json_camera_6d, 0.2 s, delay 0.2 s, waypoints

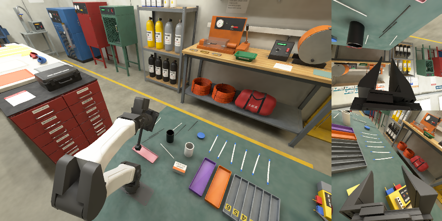R 549 324 458, -28 -35 89, 73 -69 -4, 75. L -83 87 732, 25 3 97, -90 -37 25, 24. Camera 656, 0 -77 -64
{"right": {"position": [0.549, 0.324, 0.458], "rotation": [-0.629, -0.635, -0.448, 0.725, -0.687, -0.045], "gripper": 0.075}, "left": {"position": [-0.083, 0.087, 0.732], "rotation": [-0.367, 0.928, 0.066, -0.895, -0.371, 0.246], "gripper": 0.024}}

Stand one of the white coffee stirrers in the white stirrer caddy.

{"right": {"position": [0.549, 0.324, 0.458], "rotation": [-0.629, -0.635, -0.448, 0.725, -0.687, -0.045], "gripper": 0.075}, "left": {"position": [-0.081, 0.067, 0.778], "rotation": [-0.425, 0.890, -0.164, -0.879, -0.362, 0.312], "gripper": 0.024}}
